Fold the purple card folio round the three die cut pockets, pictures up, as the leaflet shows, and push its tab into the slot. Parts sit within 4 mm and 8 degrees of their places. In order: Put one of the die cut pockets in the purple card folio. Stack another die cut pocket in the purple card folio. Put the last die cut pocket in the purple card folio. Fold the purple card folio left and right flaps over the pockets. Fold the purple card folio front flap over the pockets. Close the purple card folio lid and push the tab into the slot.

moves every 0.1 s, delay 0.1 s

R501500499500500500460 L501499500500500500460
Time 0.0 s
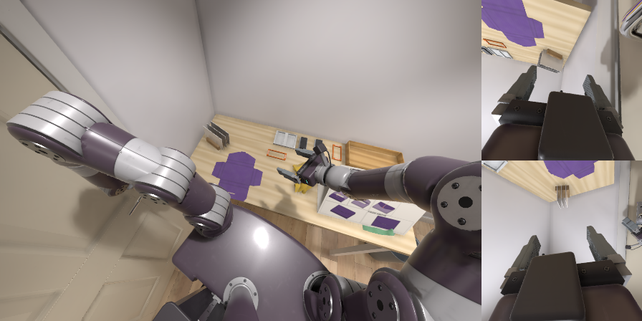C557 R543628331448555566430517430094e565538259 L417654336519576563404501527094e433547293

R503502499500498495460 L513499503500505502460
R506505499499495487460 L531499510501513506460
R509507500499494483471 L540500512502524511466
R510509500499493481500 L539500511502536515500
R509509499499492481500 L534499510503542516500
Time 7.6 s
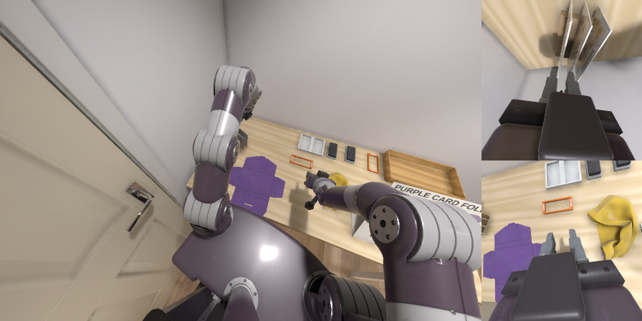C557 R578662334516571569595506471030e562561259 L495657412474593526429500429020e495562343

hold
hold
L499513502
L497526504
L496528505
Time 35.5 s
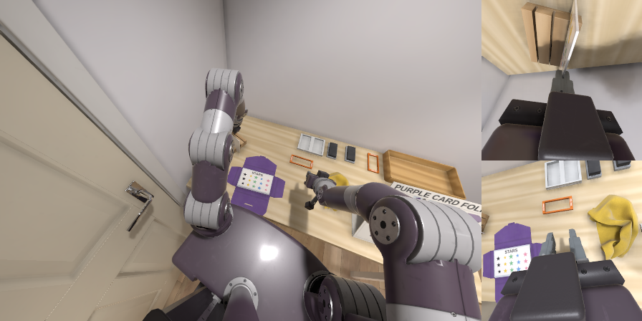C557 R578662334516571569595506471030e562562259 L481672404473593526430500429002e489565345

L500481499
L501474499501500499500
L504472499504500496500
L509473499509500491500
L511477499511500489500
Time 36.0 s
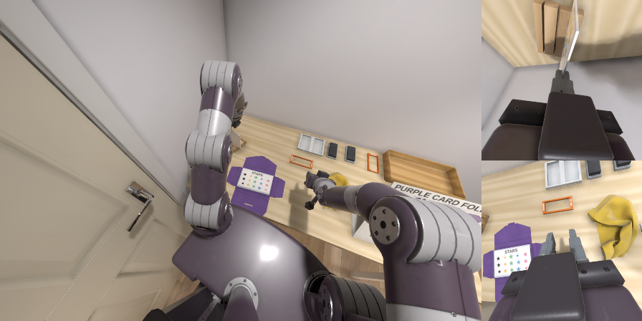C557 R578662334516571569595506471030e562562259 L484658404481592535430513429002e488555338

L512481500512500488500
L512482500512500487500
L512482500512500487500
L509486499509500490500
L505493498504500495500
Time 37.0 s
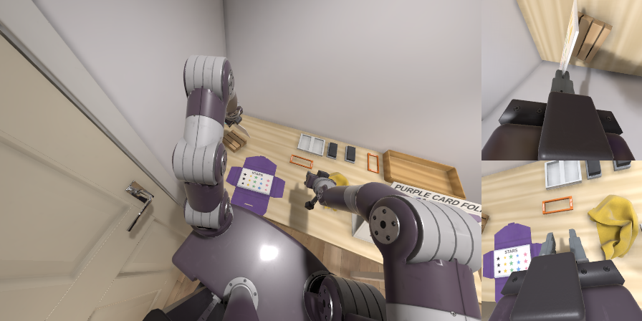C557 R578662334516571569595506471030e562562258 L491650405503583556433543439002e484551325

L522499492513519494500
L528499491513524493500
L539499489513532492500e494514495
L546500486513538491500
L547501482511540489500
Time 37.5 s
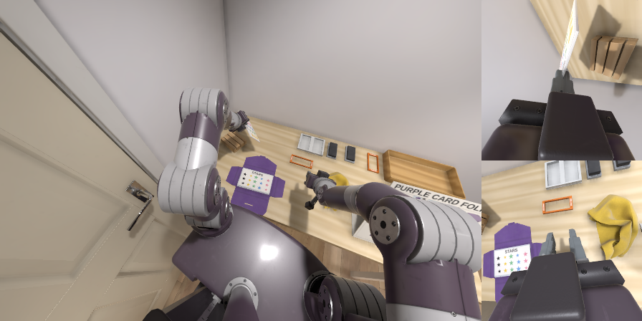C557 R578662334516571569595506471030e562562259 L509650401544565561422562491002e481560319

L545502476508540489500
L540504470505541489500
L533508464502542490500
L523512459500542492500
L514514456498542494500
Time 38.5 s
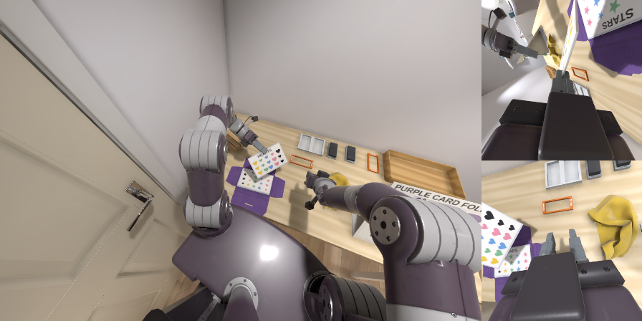C557 R578662334517571569595506471030e562562259 L528664358562549439499578562002e485585346

L488517467495541511500
L488521473496541513500
L491524482497531511500
L495527491499516506500
L498522497
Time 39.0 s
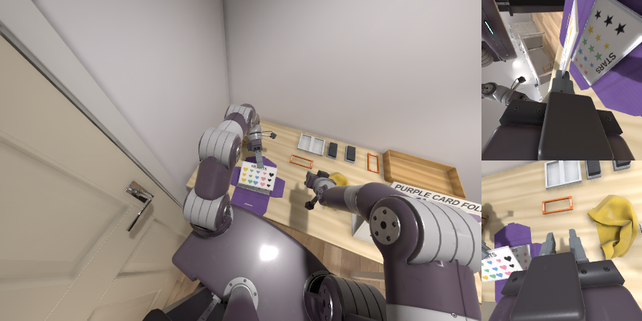C557 R578662334516571569595506471030e562562259 L524675348515551415516583553002e499599350

L499510499501501500500
L500502499
hold
hold
hold
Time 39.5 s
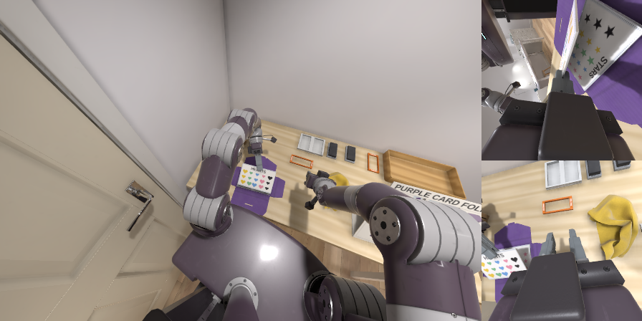C557 R578662334516571569595506471030e562562259 L524678349514552415516583553002e500601350

L498503500
L497507501500499500500
L498508501
L499507500
hold
L500500499
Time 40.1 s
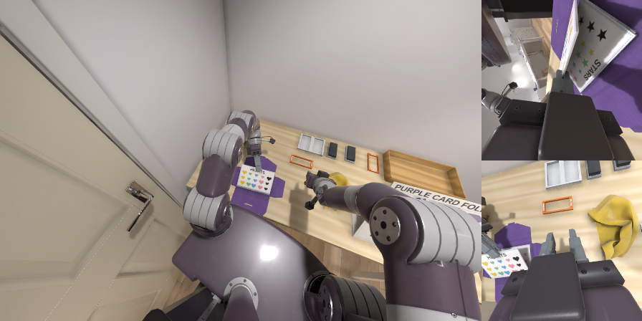C557 R578662334516571569595506471030e562562259 L523682349515551416516583553002e500605351

hold
hold
L500499499500500500524
hold
hold
hold
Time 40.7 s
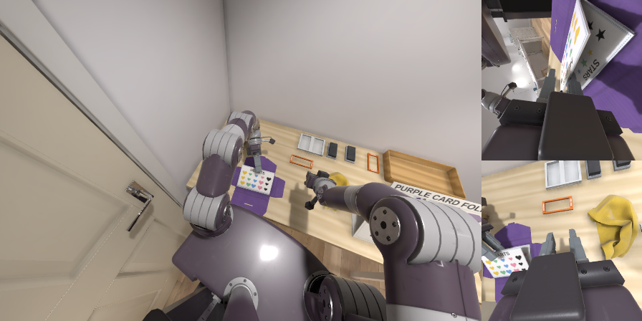C557 R578662334516571569595506471030e562562259 L523682349515551416516583553026e500605351

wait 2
L501502501
L502508505
L503514509
L504517511
L505515514
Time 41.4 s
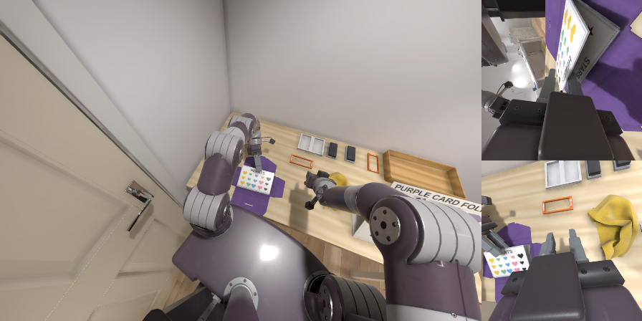C557 R578662334516571569595506471030e562562259 L524688353514551415516583553026e500614353

L506508518
L506497519
L506487516
L505480513
L504475510
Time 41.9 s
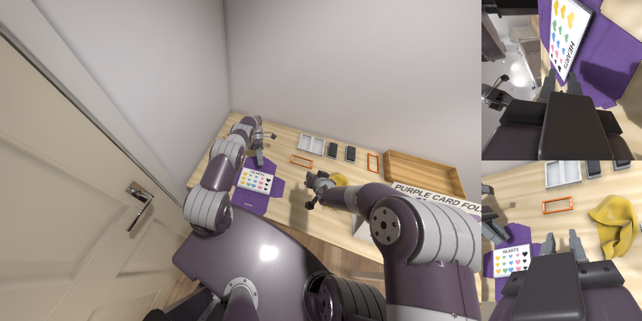C557 R578662334516571569595506471030e562562258 L527685363514551415516583553026e501622355

L503478507e500487503
L501489503
hold
hold
hold
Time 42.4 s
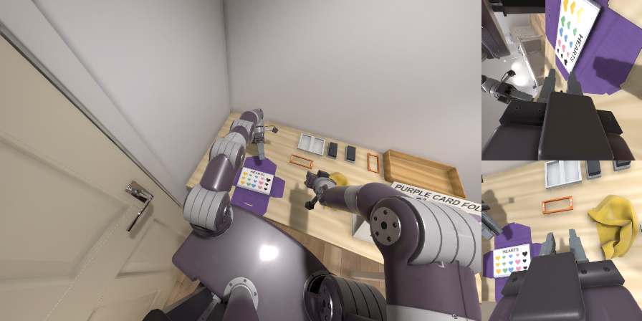C557 R578662334516571569595506471030e562561258 L528679365515551416516583553026e501618356

L499508488
L498518479
L498520481
L499517488
L499515492
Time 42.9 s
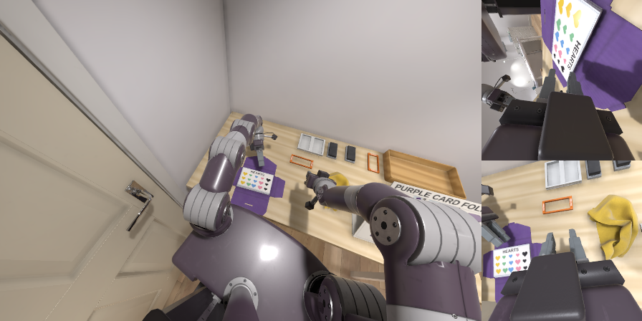C557 R578661334516571569595506471030e562561259 L527688358515551415516583553026e502618355

L499512495
L498506495
L498501493
L498499492
L498499492
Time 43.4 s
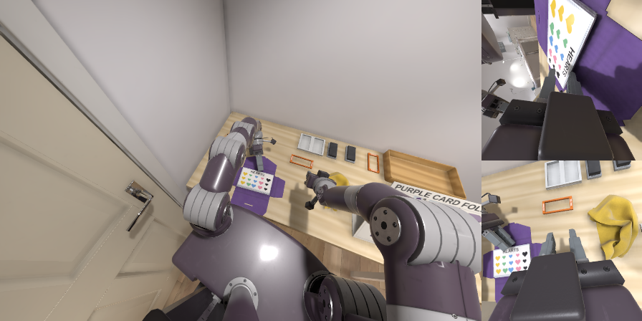C557 R578662334516571569595506471030e562561258 L526691355515551415516583553026e502618354

L499499495
L500497498
L501490503
L502481507
L502475506
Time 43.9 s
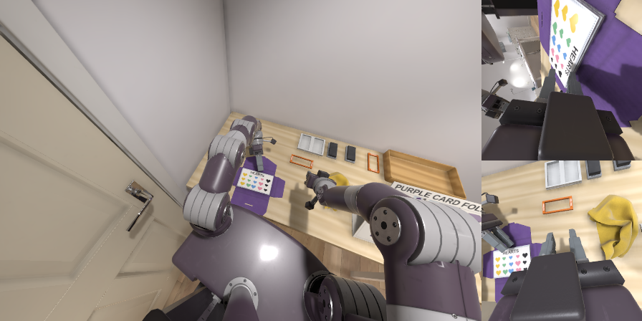C557 R578662334516571569595506471030e562561258 L527686356515552416516583554026e502614354

L501475502
L500484500
L500494499
hold
hold
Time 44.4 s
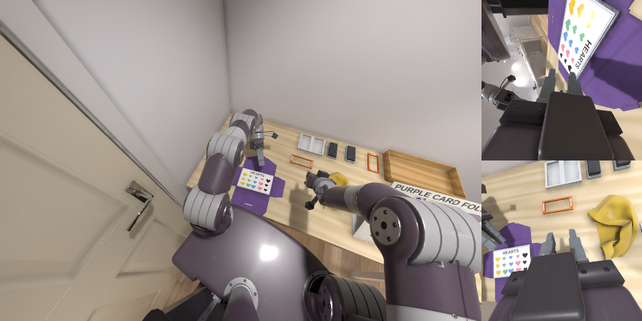C557 R578662334516571569595506471030e562561258 L527680357515551416516583553026e502609354

R495503499 L500499499502481500524
R490507498499500500500 L499499500503462500500
R487508497 L496498500500457502500
R487509497499500501500 L495497502496456503500
R488509498499500501500 L495498503493456505500
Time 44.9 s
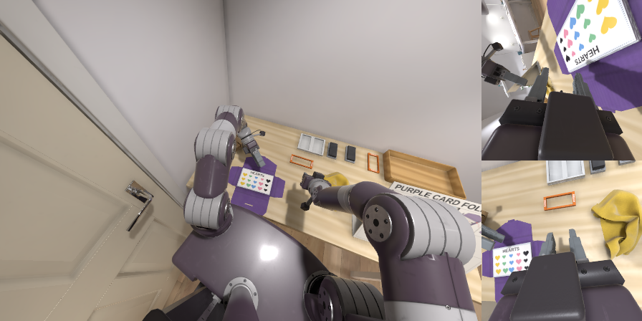C557 R573666333516572567595507470030e561563261 L526680358564552443475584549050e487596351

R489509499499499500500 L494499503491457507500
R488509498499499500500 L492499503490457509500
R488508497499500501500 L489499503490459510500
R489508497499500501500 L487499502489460511500
R489508498499500501500 L485500502488460513500
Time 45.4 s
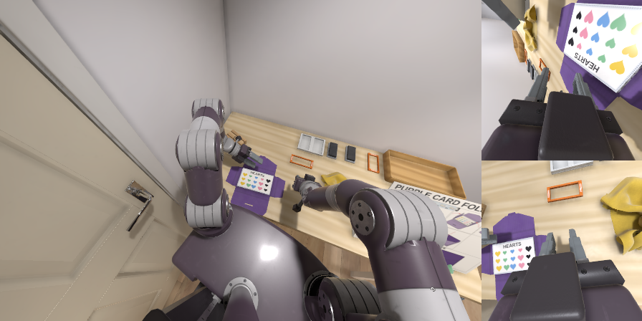C557 R567671333516574566595506470030e558566265 L520680360580559494441580494050e475583342

R488508498 L483501502488461515500
R488508498499500500500 L481502501488461516500
R489509498498499500500 L480502499487461516500
R489508498 L478501498487461516500
R490509498499500501500 L476501498487462515500
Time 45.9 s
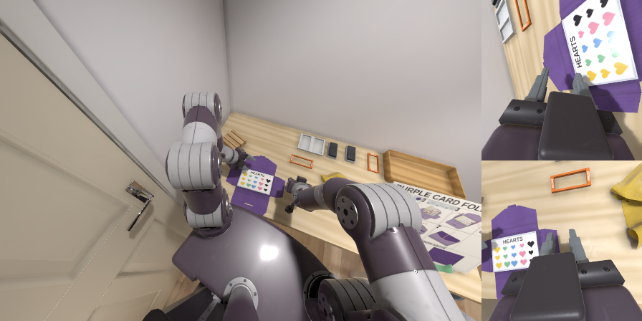C557 R561676333515575564595506471030e554569268 L509681360554580526447557437050e478568328

R492510498 L476500497487462514500
R493510499 L477500497486461512500
R493510499 L477499497487459510500
R493510499 L478499497488459508500
R494510499499499500500 L480499496488459505500
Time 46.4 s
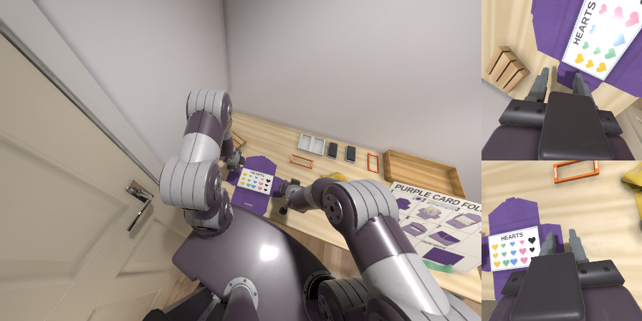C557 R556683332515576563595506470030e551573272 L494682358511595528511526404050e484562320

R494510499e495503519 L482499495488458502500e503499498
R495509499500500501500 L484499496489457500500
R497509499 L488503497489458497500
R499507499 L489505495489458496500
R499507499 L494509495489459495500
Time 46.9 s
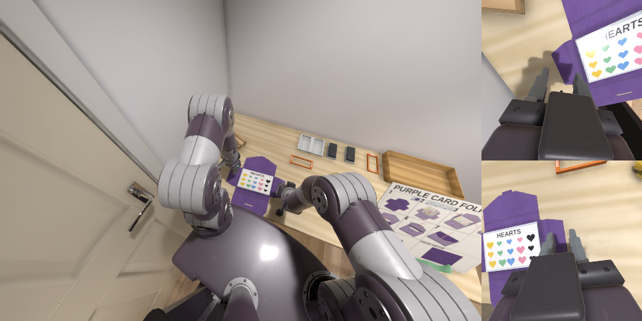C557 R554689332514576563595506471030e549578278 L487685355500599510575507435050e483564321

R499507500 L499513496490462494500
R499507500 L502518497493474495500
R499507499 L503521497497488497500
L502514497499496499500
hold
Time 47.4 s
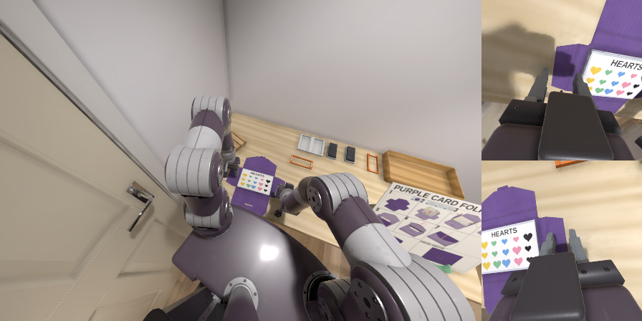C557 R554693332514576563595506471030e549582279 L488694353506600500596494471050e482572328

R500499498
hold
hold
hold
L501499500
R500499499
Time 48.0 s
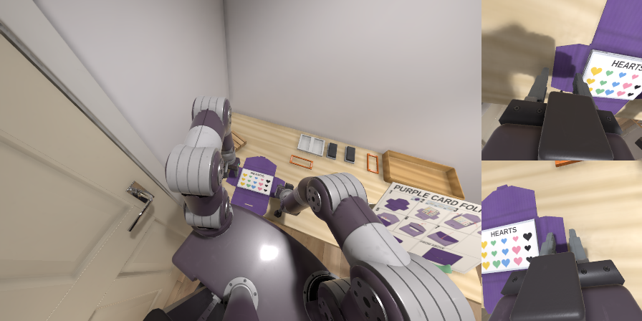C557 R554693332514576563595506471030e549582279 L488694354506600500595494470050e482572328

hold
L500500499
R500499499
L500499499
R498500498 L501500499
R495503497 L502504499501499501500
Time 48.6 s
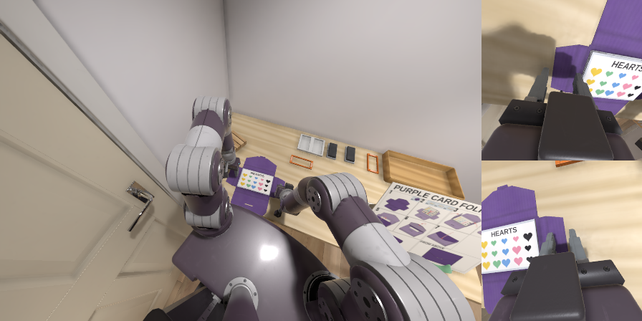C557 R553693332514576563595506471030e548582279 L488694354506600500595494470050e482572329

R495506497 L503508499501499502500
R497508499 L502508499
R499508499 L502507499
R500505499 L501505499
R500502499 L501502499
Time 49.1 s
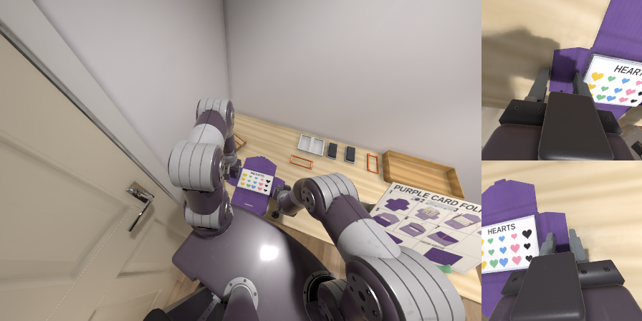C557 R552697332514577563595506471030e547585280 L489699354504600500596496471050e484576331

hold
hold
hold
R499499500 L501499498
R498498500500500500500 L502498498
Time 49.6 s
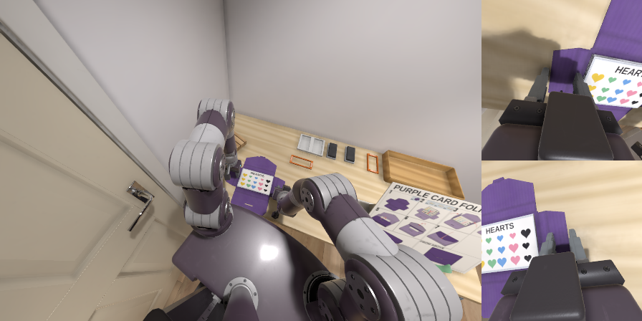C557 R551697332514576563595506471030e547585281 L489699354504600501596497471050e484576331

R498498501
R498499500 L502498499
R498499499 L503499499
L502499498
R499499500 L502499498
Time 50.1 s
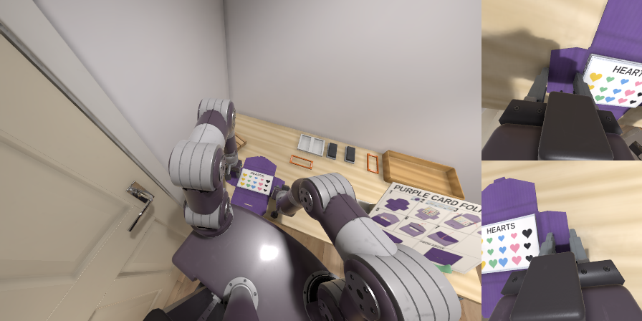C557 R551697332515577563595506471031e546585281 L490699354504600501596497471051e485575331

hold
hold
L501499498
R500499500 L500499498
R500498500
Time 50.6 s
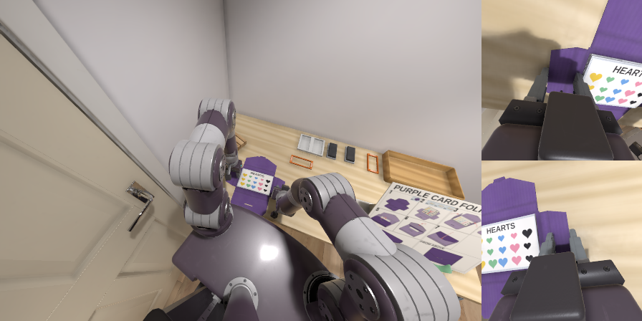C557 R551697332515577563595506471030e546585281 L489699353504600501596497471051e485575331

L500498499
R500497499 L501496499
R500496499 L501495499
R502496499501500503500 L499496499499500498500
R503498498501500505500 L497498499498500496500
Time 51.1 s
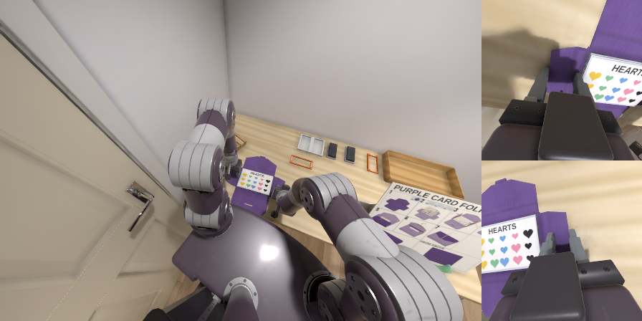C557 R551695332513576563595508471030e547584280 L489698353505600500596495471050e484575330

R503501497501500503500 L498501500499500497500
R501503498 L500503499
R498503499 L502502498
R497500500 L503500498
R498499500 L503499498
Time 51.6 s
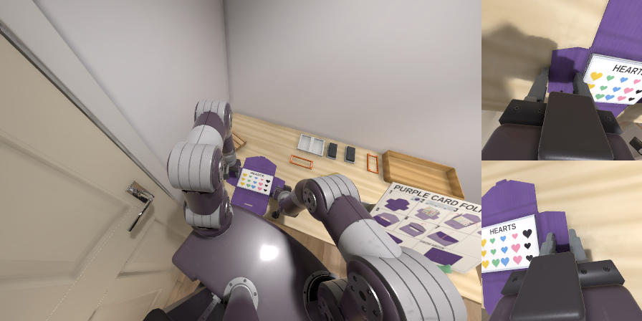C557 R551696332511576564595510471030e548585280 L489699354508600499595492471051e483576330

hold
R500497499 L501497498
R499496499 L501496498500500499500
R499495500501500502500 L501494499500500498500
R499493500501500503500 L502493499499500496500
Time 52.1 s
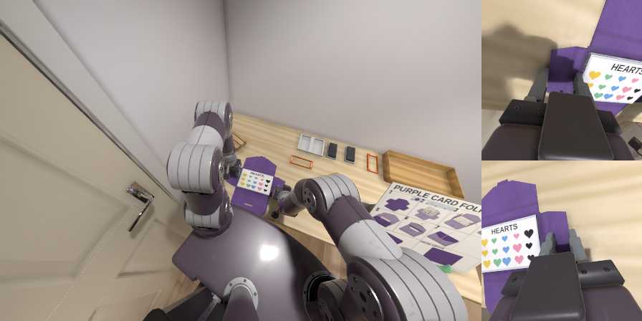C557 R551695332510576564595512471030e548584280 L490697353509600499595491471051e482575329

R499491500502500506500 L502491498498500494500
R498490500503500507500 L502490498498500493500
R499493500502500505500 L502493498499500495500
L502497498499500498500
hold
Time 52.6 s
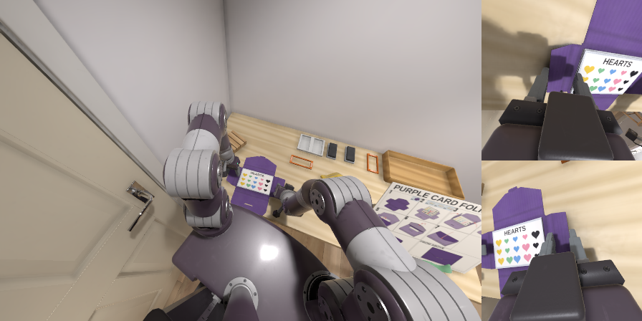C557 R551692333505575566594520471030e551582278 L490694353517598497594483471051e480574327

hold
R497495500501499503500 L502495498499500496500
R496490500502499505500 L504489497498500492500
R495488501504500509500 L506487496496500489500
R494488501505500514500 L507487496495500486500
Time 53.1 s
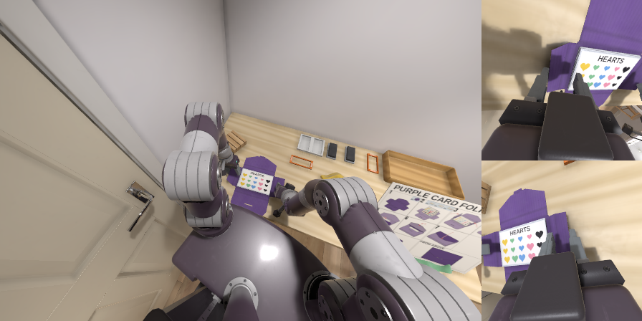C557 R549689333499573568592528472030e552580276 L492690353527596493592472472051e477573325

R493489501504500515500 L508488497496500486500
R492491502504500513500 L509489498497500487500
R491492502503500508500 L510490497497500491500
R490492502502500504500 L511492496498500495500
R489493503 L512494494
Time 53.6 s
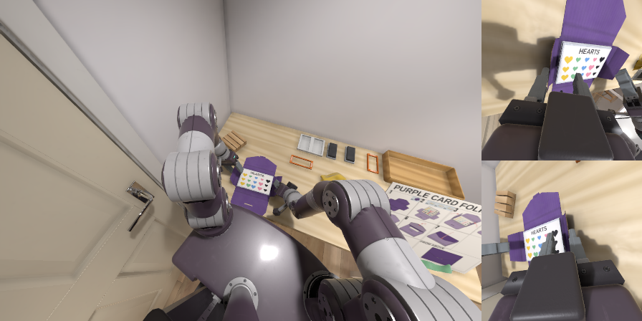C557 R544684334485568572585546474030e555578274 L496685352545589488585454474050e474574325

R488495504 L513495494
R486497504 L514497495
R486499503 L515499494
R486501504 L515500494
R486502504 L514501495
